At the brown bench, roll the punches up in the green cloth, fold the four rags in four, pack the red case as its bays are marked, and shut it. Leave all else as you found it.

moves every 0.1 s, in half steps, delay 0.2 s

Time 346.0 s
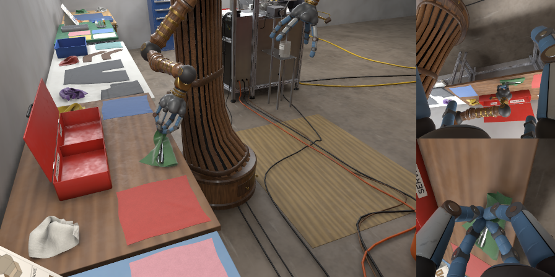C531 R441670562453587483582535455007t500485675i509497672m498512674r489501673e419606663 L593588611466594499570525433195t500610679i646500657m500390679r354500657e643532713

Ri484503490
hold
R501498503
R509500499497506501500m502482488
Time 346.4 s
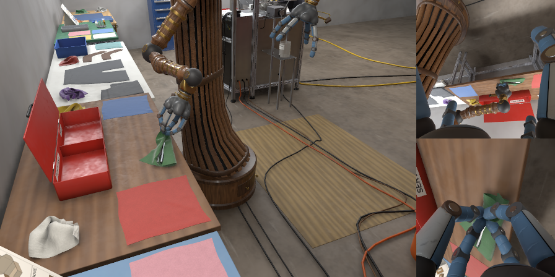C531 R444672563450585481581537454007t500486675i509497672m498512674r489501673e421607663 L593588611466594499570525433195t500610679i646500657m500390679r354500657e643532713

R515502495493510502500
R519502494490512503500
R519502494488512504500
R519502494489512502500
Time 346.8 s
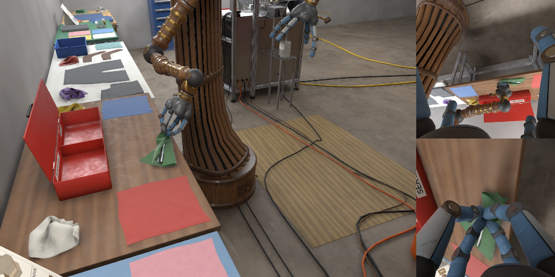C531 R446673562449584482579537450007t500485675i509497673m498512674r489501673e423608662 L592588611466594499570525433195t500610679i646500657m500390679r354500657e643532713

R517502494490512503500
R518508496490512505500
R520514497489510507500
R520514499489508507500
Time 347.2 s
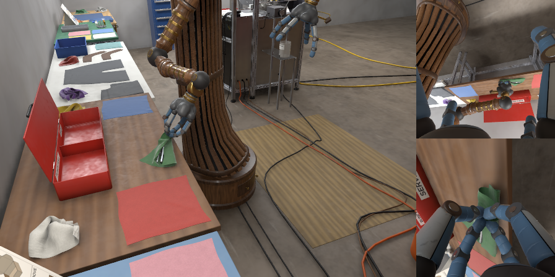C531 R450674560445581480573534440007t500485675i509497673m498512674r489501673e428612660 L593588611466594499570525433195t500610679i646500657m500390679r354500657e643532713

R518514498491508507500
R518514498491508507500
R520512499490506505500
R510506502
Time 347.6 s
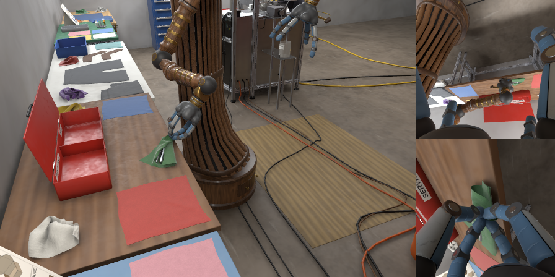C531 R453677559440577478566533433007t500485675i509497673m498512674r489501673e434616659 L593588611466594499570525433195t500610679i646500657m500390679r354500657e643532713

hold
R499498502500500500500
hold
hold
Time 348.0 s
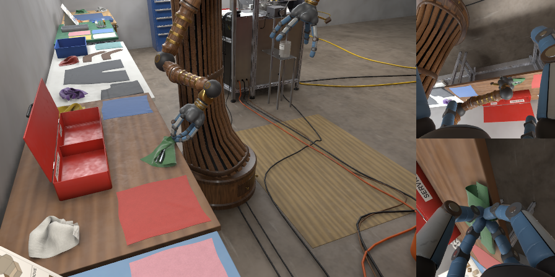C531 R456679559437574477564531430007t500485675i509497673m498512674r489501673e437617658 L593588611466594499570525433195t500610679i646500657m500390679r354500657e643532713

hold
R500498504
hold
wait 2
R501498503i485503490m502482489r517499490
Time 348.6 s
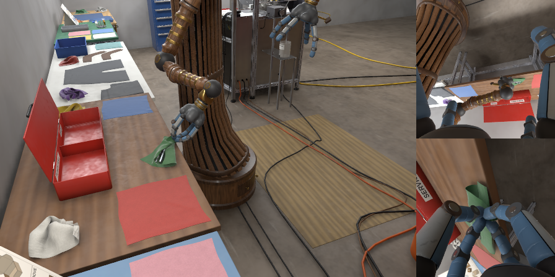C531 R456679559437574477564532430007t500485675i509497673m498512674r489501673e437617658 L593588611466594499570525433195t500610679i646500657m500390679r354500657e643532713

Rt500510494i488503492m502485491r514499492
Rt500507496i492503495m502490494r509499495
Rt500506497i494503497m502492495r507499496
R500496504t500503499i499503500m502496498r503499499
Rt500497501i507503503m502504502r495499503
Rt500493503i512503505m502509504r489499505
Rt500493503i513502505m501510504r488500505
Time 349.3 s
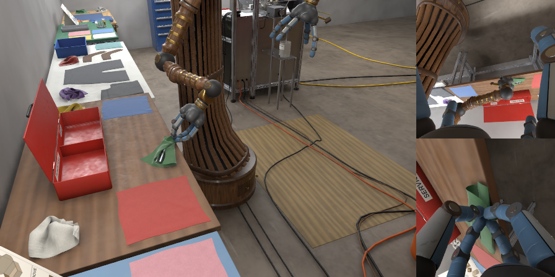C531 R456678559437574477564532430009t500484676i510497674m499513675r489501674e437617658 L593588611466594499570525433195t500610679i646500657m500390679r354500657e643532713

Rt500495502i508501503r492500503
Rt500497500i505500501r496500501
Rt500497499i503500500m500503500r497500500
Rt500498500
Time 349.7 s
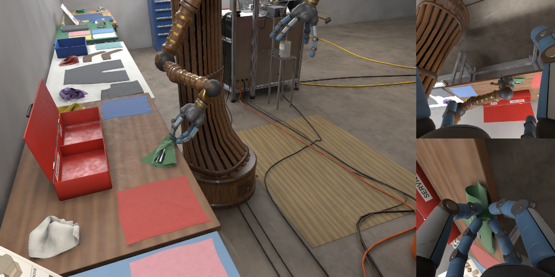C531 R456678559437574477564532430026t500477679i522500679m500523679r477500679e437617658 L593588611466594499570525433195t500610679i646500657m500390679r354500657e643532713

hold
Rt500497500i503500500m500503500r497500500
Rr497500500
R501496503t500498500
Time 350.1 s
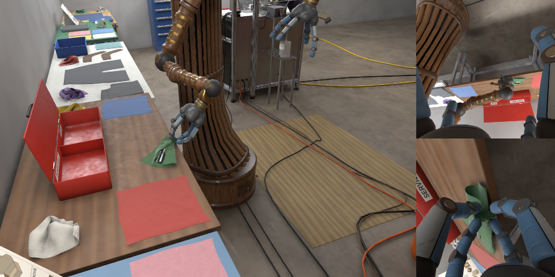C531 R456678559437574477564532430031t500475679i525500679m500525679r475500679e437617658 L593588611466594499570525433195t500610679i646500657m500390679r354500657e643532713

hold
R501496503t500497500i503500500m500503500r497500500
R501486503501500496500
R505474504504500491500i503500500m500503500r497500500
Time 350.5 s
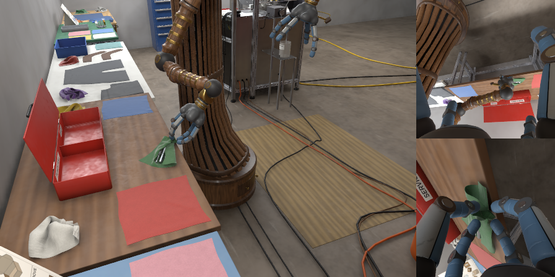C531 R457678559437574477564532430035t500472679i527500679m500527679r472500679e437617658 L593588611466594499570525433195t500610679i646500657m500390679r354500657e643532713

R506468502502500488500t500497500i504500500m500504500r497500500
R506466502502500488500r497500500
R507468505504500489500t500496500i504500500m500504500r496500500
R504470500505502487500
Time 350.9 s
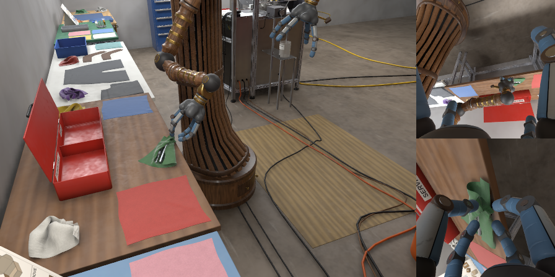C531 R458673559443579478566529430043t500468679i531500678m500531679r469500679e437617658 L593588611466594499570525433195t500610679i646500657m500390679r354500657e643532713

R489476477507504481500t500494500i506500500m500506500r494500500
R473480453507504475500t500497500i503500500m500503500r497500500
R465484444509504471500t500493500i508500500m500508500r492500500
R465486444509504469500t500497500i503500500m500503500r497500500
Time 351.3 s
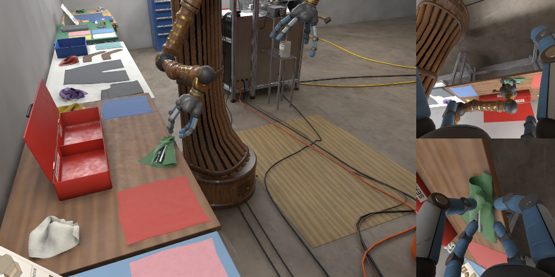C531 R457668555452586483568524430053t500463679i536500678m500536679r464500679e438618658 L593588611466594499570525433195t500610679i646500657m500390679r354500657e643532713

R465486444509506469500t500493500i508500500m500508500r492500500
R463484444507506470500t500497500i503500500m500503500r497500500
R465484444507504470500t500493500i508500500m500508500r492500500
R465484446507504470500t500498500i503500500m500503500r497500500
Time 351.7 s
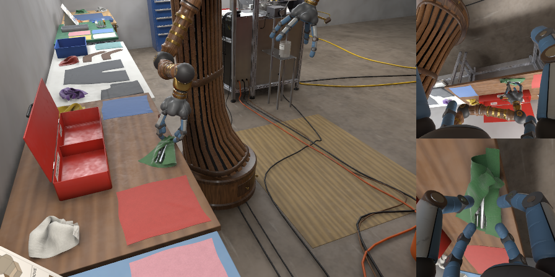C531 R451666543473596492569514429066t500457679i543500678m500543679r458500679e437615648 L592588611466594499570525433195t500610679i646500657m500390679r354500657e643532713

R465484444507506470500t500493500i507500500m500507500r492500500
R466484447506506472500t500492500i508500500m500508500r492500500
R480488469503502482500
R492494493
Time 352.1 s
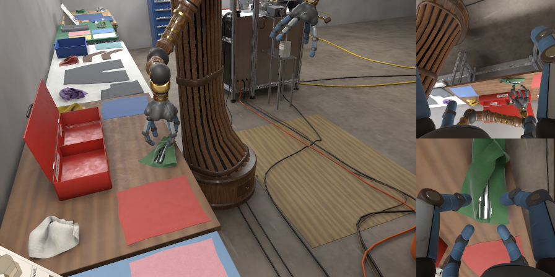C531 R444663530495600499568503426079t500451679i549500679m500549679r451500679e432607635 L592588611466594499570525433195t500610679i646500657m500390679r354500657e643532713

hold
hold
hold
R498498506
